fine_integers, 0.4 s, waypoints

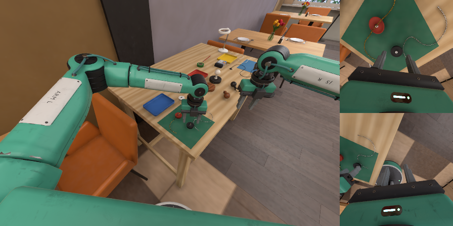R 576 -273 157, 0 0 -100, 0 -100 0, 41. L 554 -49 52, 0 0 -100, 3 -100 0, 57. Camera 135 8 545, 68 8 -73, 12 -99 0
57562,-27336,15661,-31399,5,59,4107,55390,-4919,5157,-31403,-403,6,5706

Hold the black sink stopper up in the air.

57557,-27335,15656,-31400,3,34,4107,55410,-4862,3563,-30528,7495,-69,5406
